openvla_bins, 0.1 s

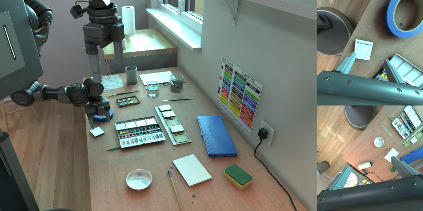R -129 -98 645, 0 85 53, 30 -51 81, 110. L -289 88 1233, 2 82 57, 80 -36 48, 76. Base. Camera 786, 0 -85 -53

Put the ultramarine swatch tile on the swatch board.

128 128 128 128 128 128 255 123 130 127 126 127 128 176 128 128 128
